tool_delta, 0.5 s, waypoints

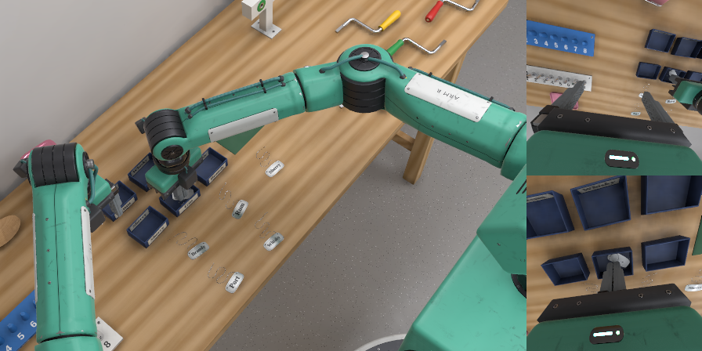R -174 1192 690, 1 100 0, 63 -1 78, 0. L -301 1040 523, 0 100 0, 63 0 78, 110. Camera 2043, 0 85 52, 100 0 0

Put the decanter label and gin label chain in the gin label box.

R501500501500500500514 L500500500500500500500
